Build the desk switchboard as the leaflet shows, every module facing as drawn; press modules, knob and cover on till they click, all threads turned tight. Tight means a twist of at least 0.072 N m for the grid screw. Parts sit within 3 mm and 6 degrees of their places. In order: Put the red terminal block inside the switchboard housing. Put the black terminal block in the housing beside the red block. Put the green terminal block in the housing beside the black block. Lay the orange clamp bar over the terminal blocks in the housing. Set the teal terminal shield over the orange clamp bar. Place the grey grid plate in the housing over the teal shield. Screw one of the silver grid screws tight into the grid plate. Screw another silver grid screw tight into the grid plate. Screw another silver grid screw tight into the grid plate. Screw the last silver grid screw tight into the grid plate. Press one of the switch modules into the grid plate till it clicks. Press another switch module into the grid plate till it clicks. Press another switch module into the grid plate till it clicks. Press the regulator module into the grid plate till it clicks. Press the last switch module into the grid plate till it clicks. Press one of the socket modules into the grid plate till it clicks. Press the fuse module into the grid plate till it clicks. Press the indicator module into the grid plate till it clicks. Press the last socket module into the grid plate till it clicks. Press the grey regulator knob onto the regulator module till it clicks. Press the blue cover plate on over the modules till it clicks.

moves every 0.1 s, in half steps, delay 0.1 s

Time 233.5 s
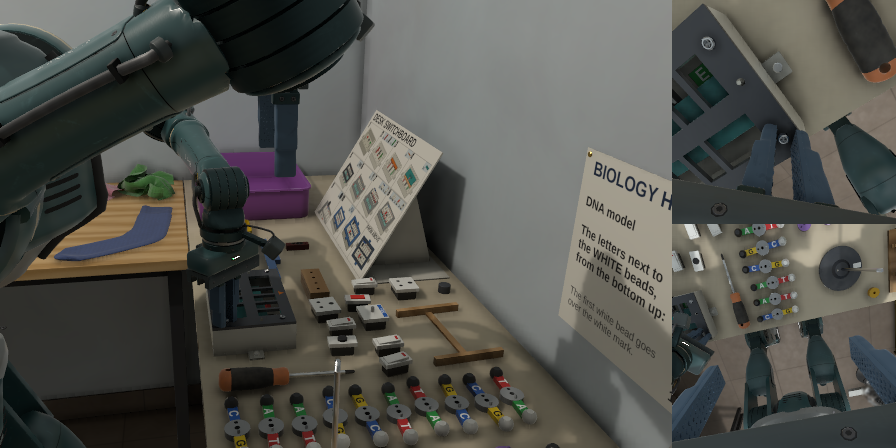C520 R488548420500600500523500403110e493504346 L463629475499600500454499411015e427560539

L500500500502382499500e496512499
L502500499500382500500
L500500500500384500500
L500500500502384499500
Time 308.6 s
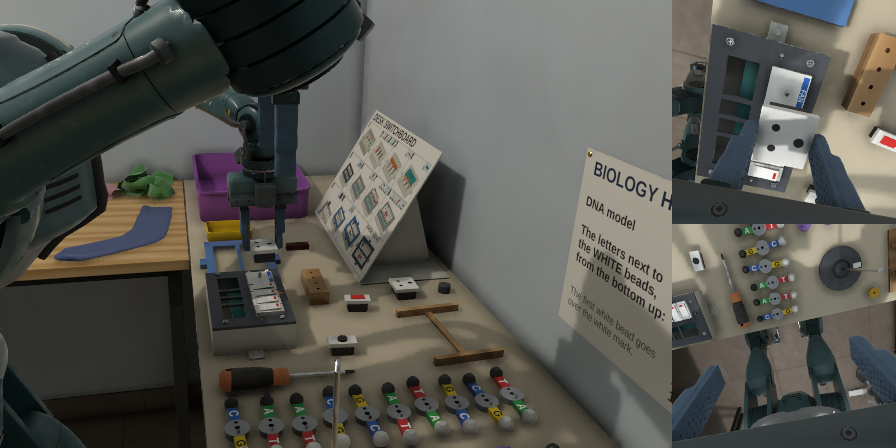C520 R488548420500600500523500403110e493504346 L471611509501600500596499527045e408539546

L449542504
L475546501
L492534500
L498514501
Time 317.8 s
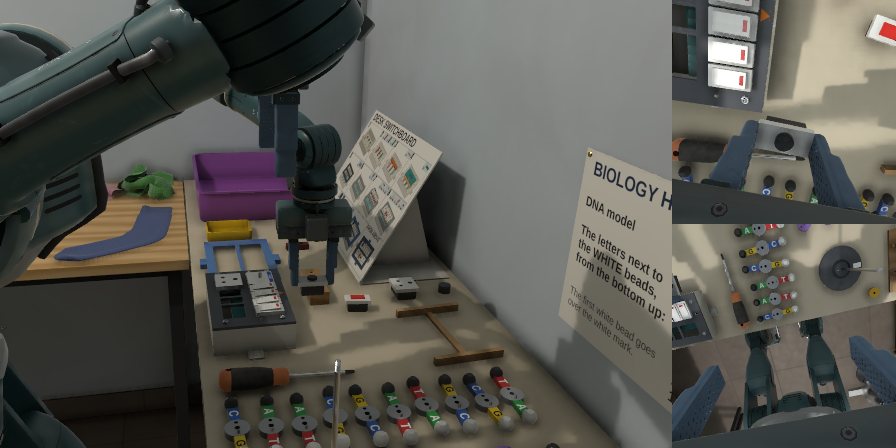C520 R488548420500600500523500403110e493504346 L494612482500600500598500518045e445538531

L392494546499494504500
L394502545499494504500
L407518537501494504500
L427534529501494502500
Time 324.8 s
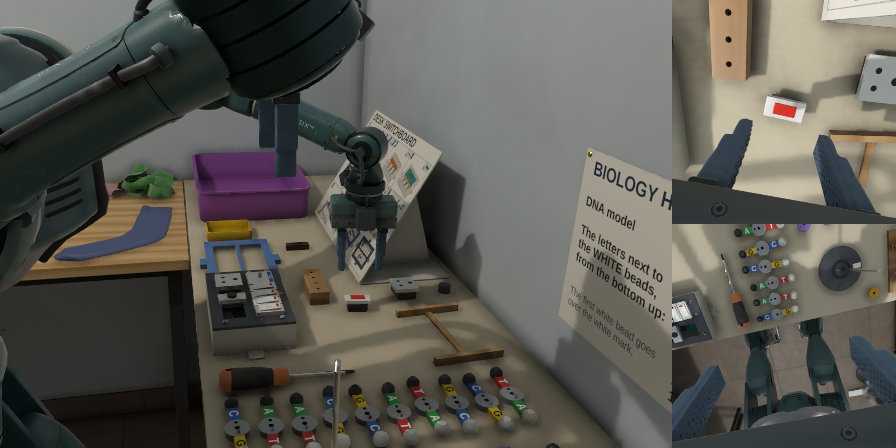C520 R488548420500600500523500403110e493505346 L516623513499600499599501511055e447544529

hold
hold
L498518501
L496536499
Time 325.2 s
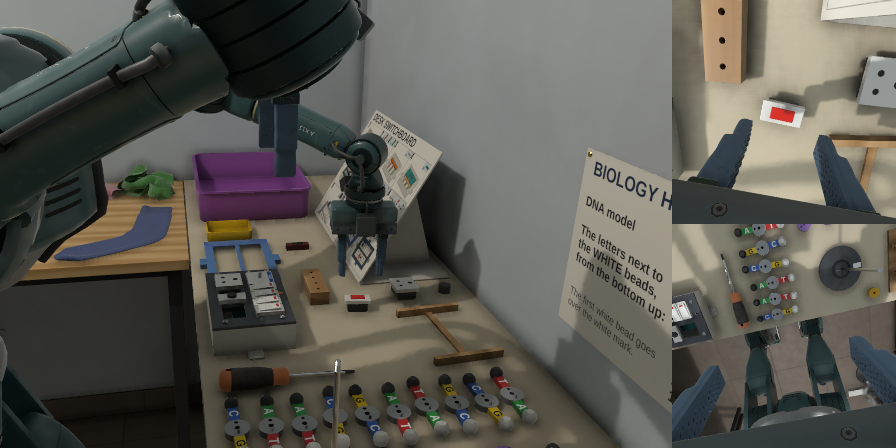C520 R488548420500600500523500403110e493505346 L517624514500600500599500511055e447544529

L496546499
L500546500
L500542500
L500532500
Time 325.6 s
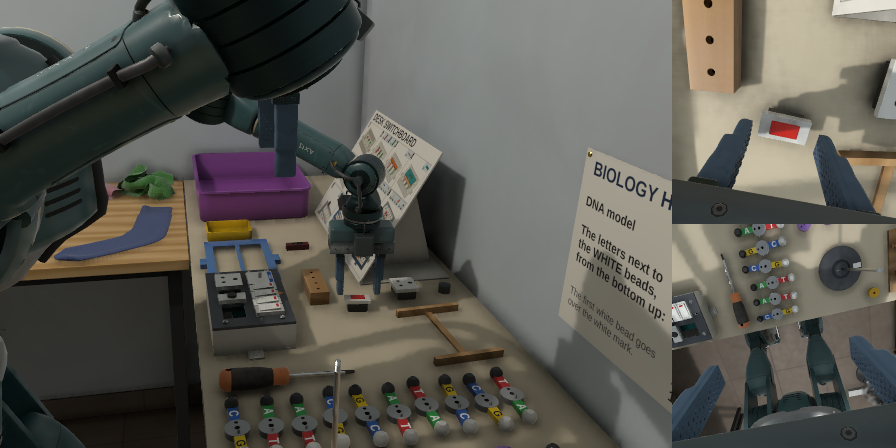C520 R488548420500600500523500403110e493505346 L516634513500600500599500511055e448549528

L500518500
hold
hold
hold
L500498500500500500478
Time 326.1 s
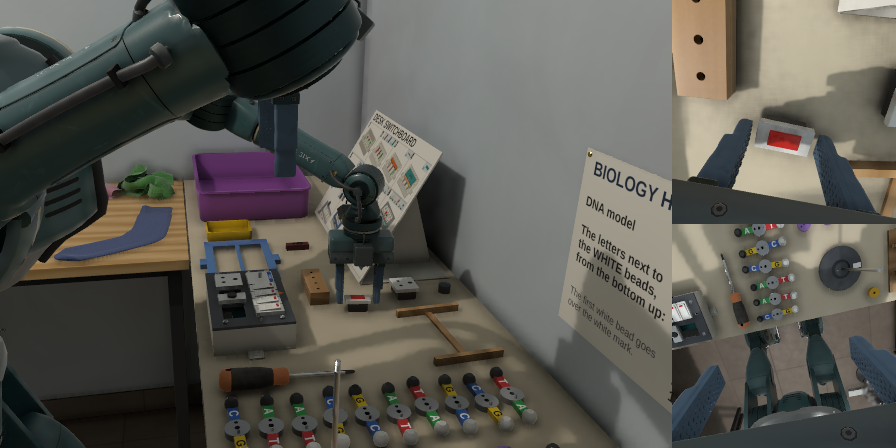C520 R488548420500600500523500403110e493505346 L516638513500600500599500511055e449551527

hold
hold
hold
hold
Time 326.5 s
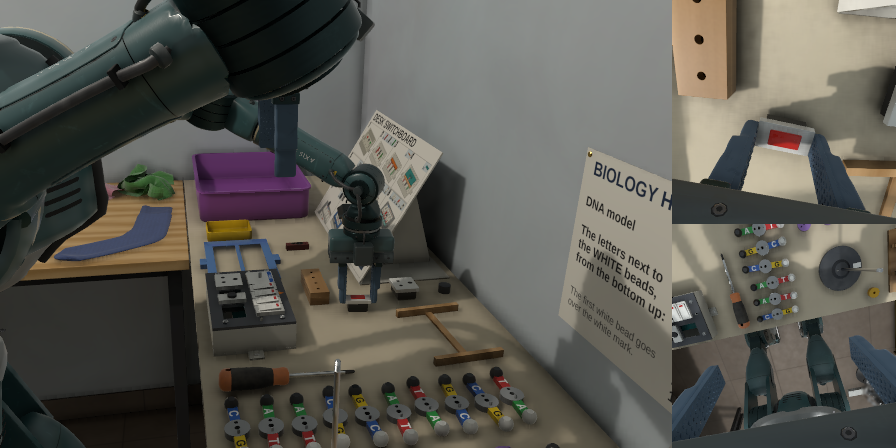C520 R488548420500600500523500403110e493505346 L516637513500600500599500511045e449551527

hold
L498486501
L496458499
L484428496
L465406494
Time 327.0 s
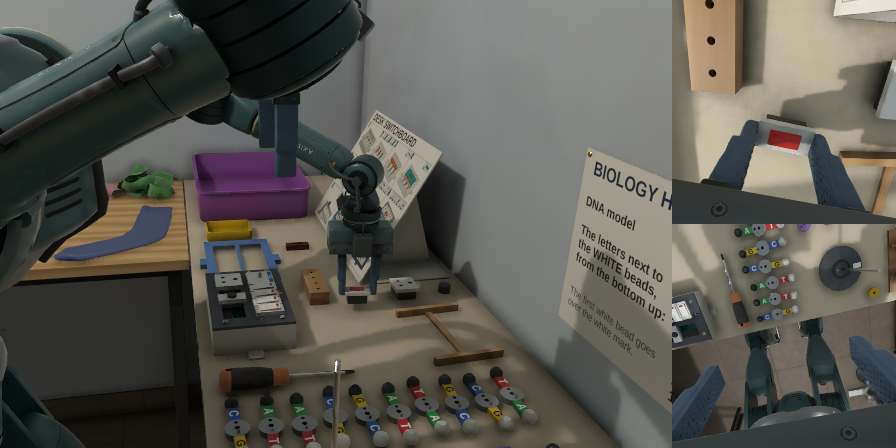C520 R488548420500600500523500403110e493505346 L515631513500600500599500511045e448549528

Re502500499 L438406489501498502500e445444541
L411424482501492502500e430450545
L393452477501490502500
L383478476499490502500
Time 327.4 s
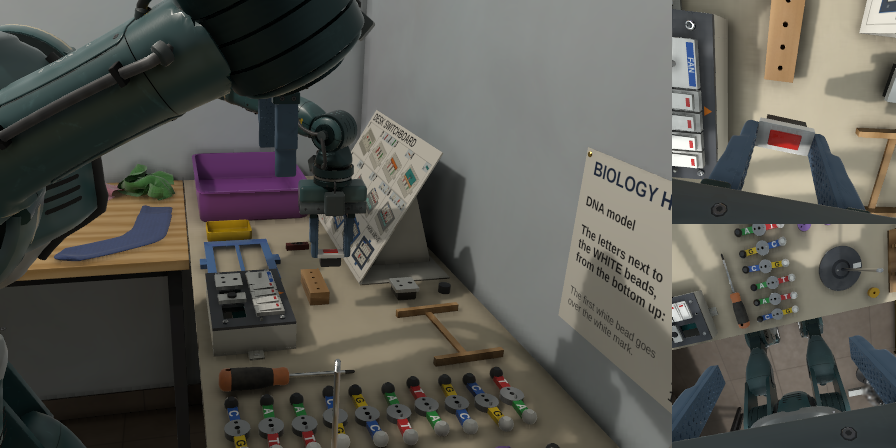C520 R488548420500600500523500403110e493505346 L500613510501600501599499514045e436538537

L376492475499490502500
L376498474499490502500
L385510475498492501500
L402526478498492501500
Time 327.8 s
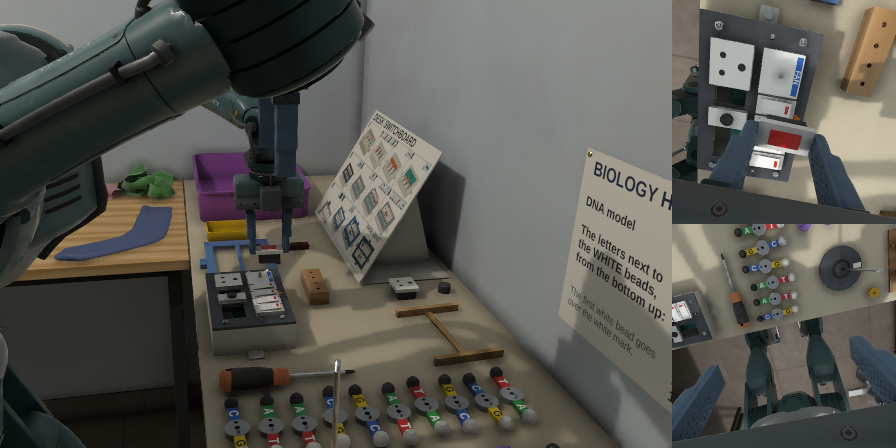C520 R488548420500600500523500403110e493505346 L474611504501600500598499521045e417537545

L429540483499494502500
L462548490
L484540496
hold
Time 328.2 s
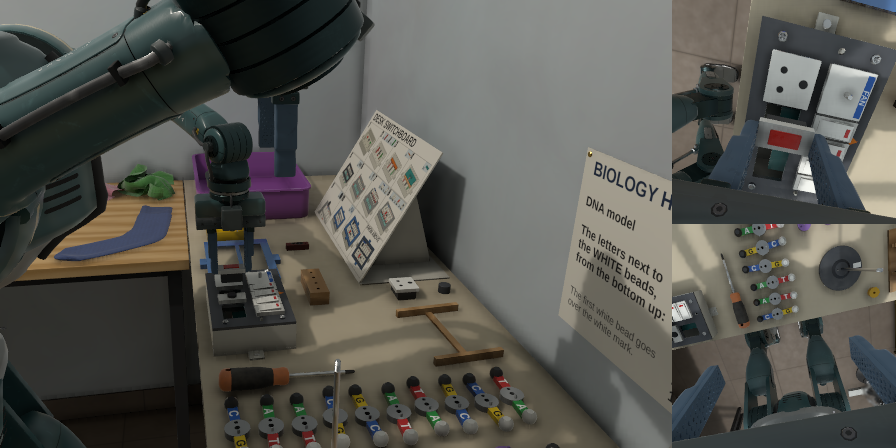C520 R488548420500600500523500403110e493505346 L461620501500600500597500525045e407541547

L500504500
Le504494501
hold
hold
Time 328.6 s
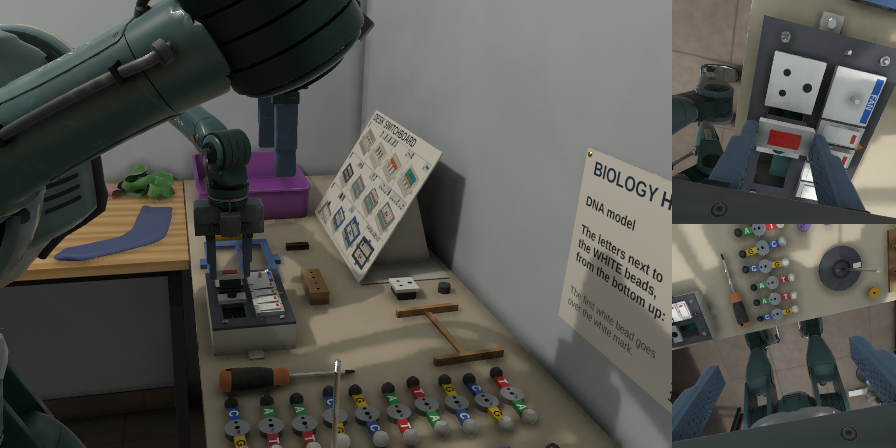C520 R488548420500600500523500403110e493504346 L461621501500600500597500525045e407541547

hold
L500504500500498500500
L502510499
L502512499
L500512500
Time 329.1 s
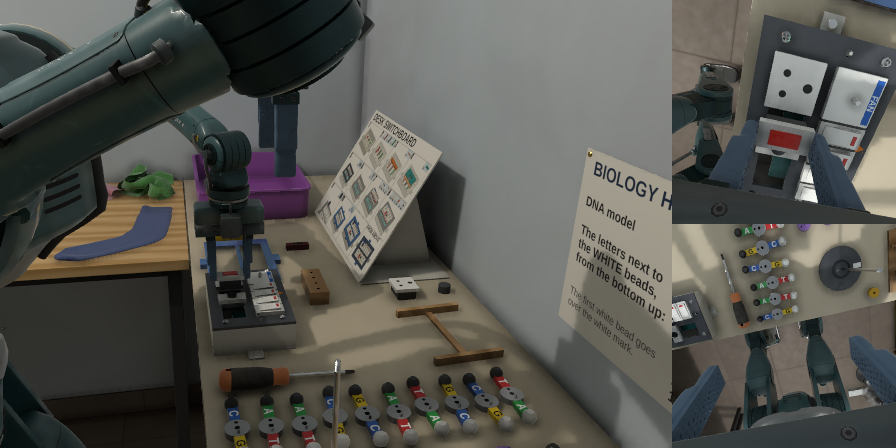C520 R488548420500600500523500403110e493504346 L461622501500600500597500525045e408541546

L500514500
L500514500
L500514500
L500514500
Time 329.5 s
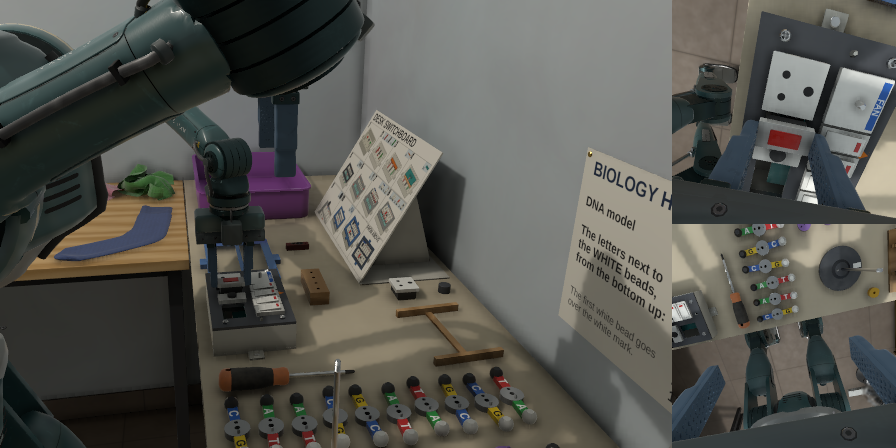C520 R488548420500600500523500403110e493504346 L461625501500600500597500525045e409542546

L500510500
L500508500
hold
hold
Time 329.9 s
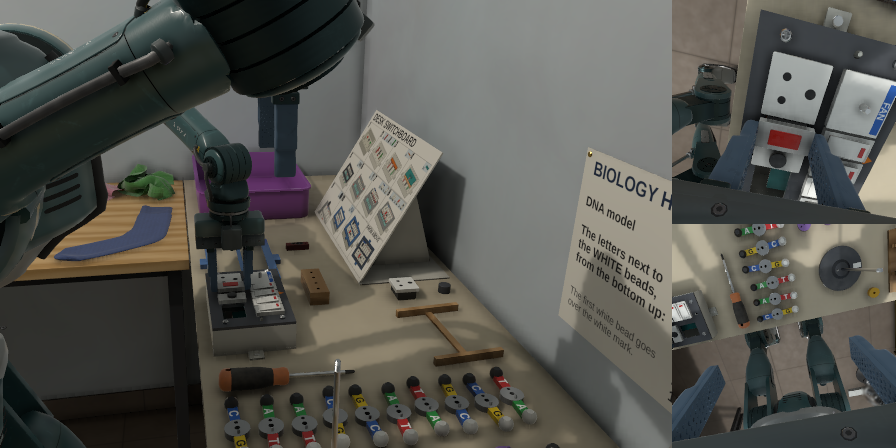C520 R488548420500600500523500403110e493504346 L461627501500600500597500525045e409543546

L500500500502500499510
L500500500500500500507
L500500500500500500500
hold
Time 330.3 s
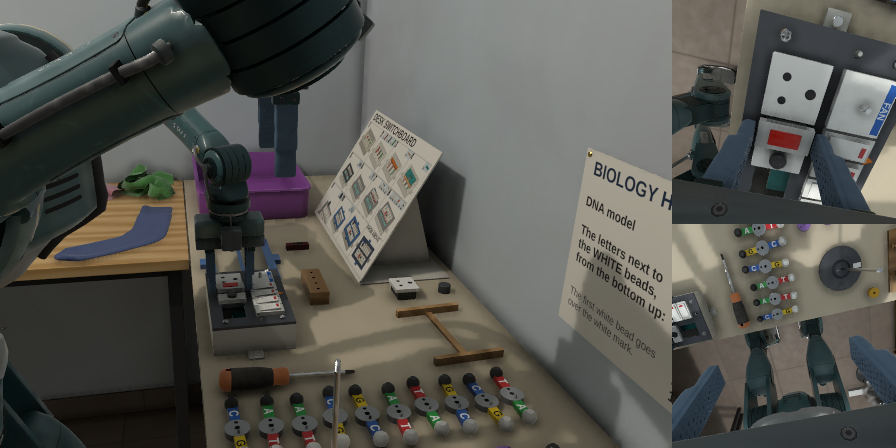C520 R488548420500600500523500403110e493504346 L461627501500600500597500525052e410543546

L500498500
L500490500
L500482500
L500486500
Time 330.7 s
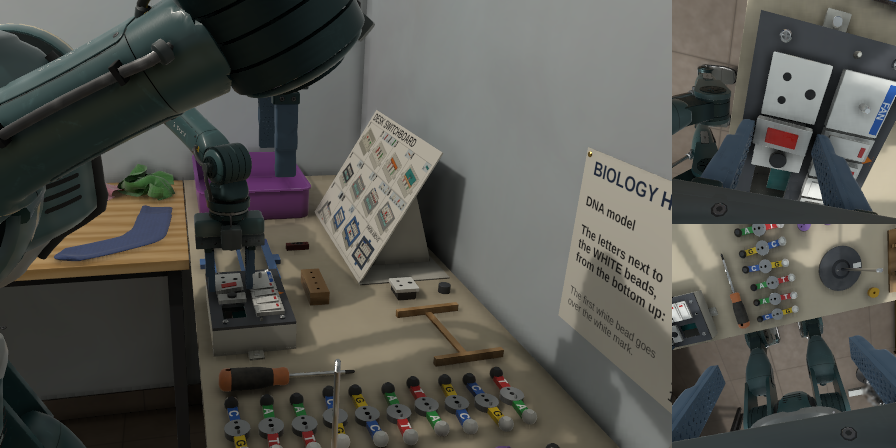C520 R488548420500600500523500403110e493504346 L461626501500600500597500525052e409542546

hold
hold
hold
L500500500500500500460
L500500500500500500460
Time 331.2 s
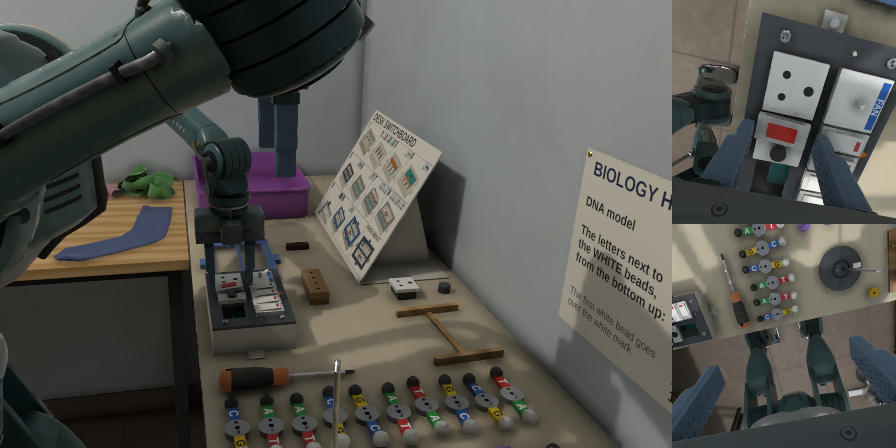C520 R488548420500600500523500403110e493504346 L461624501500600500597500525052e409542546

L500500500500500500460
L500500500500500500460
hold
hold
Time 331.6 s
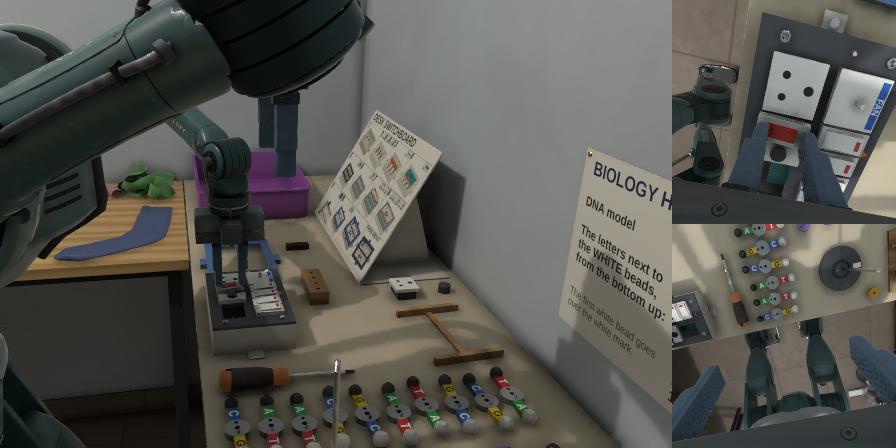C520 R488548420500600500523500403110e493504346 L461624501500600500597500525023e409542546

hold
hold
hold
hold
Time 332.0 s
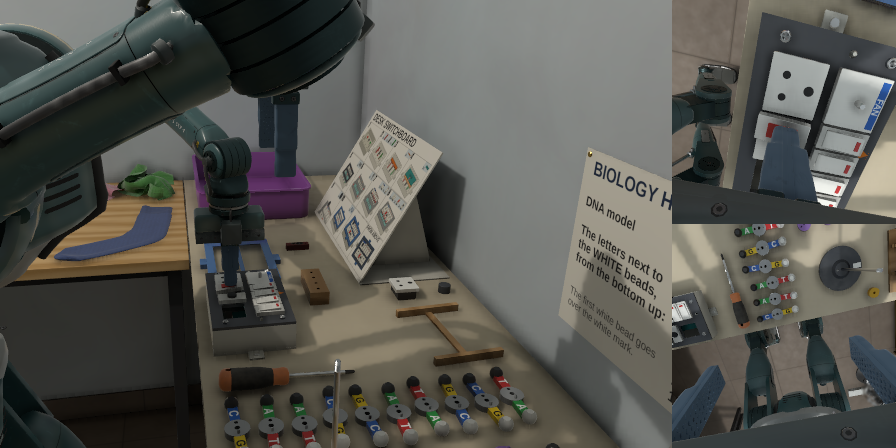C520 R488548420500600500523500403110e493504346 L461624501500600500597500525000e409542546

L500502500
L499508502
L499514502
L499516502
L496518501
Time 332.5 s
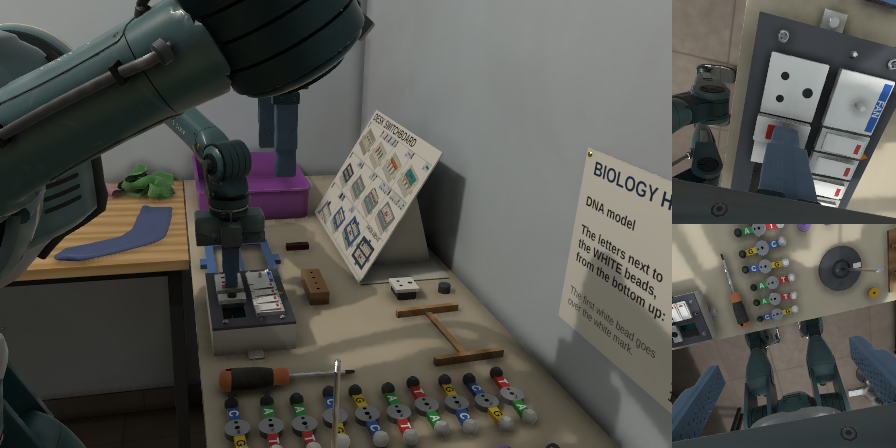C520 R488548420500600500523500403110e493504346 L461626501501600500597499525000e409542546

L496522501
L496524501
L496524501
L496526501
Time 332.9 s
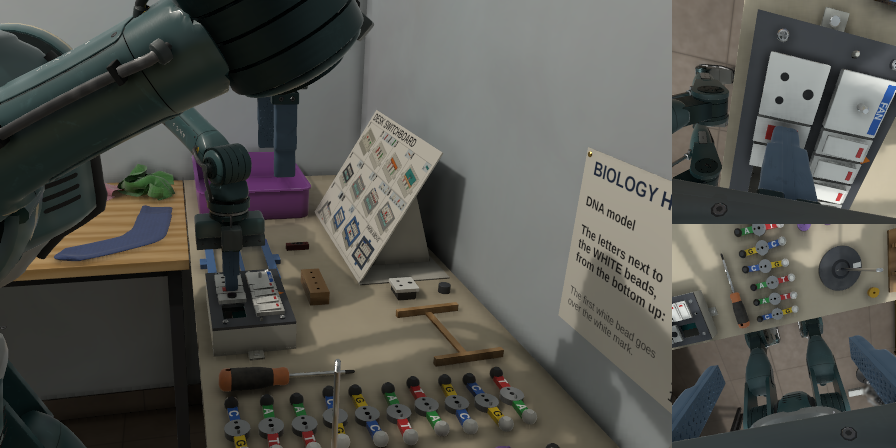C520 R488548419500600500523500403110e493504346 L462627501501600501597499525000e409543546

hold
hold
L496506501
L494486502
L496454501e487482504
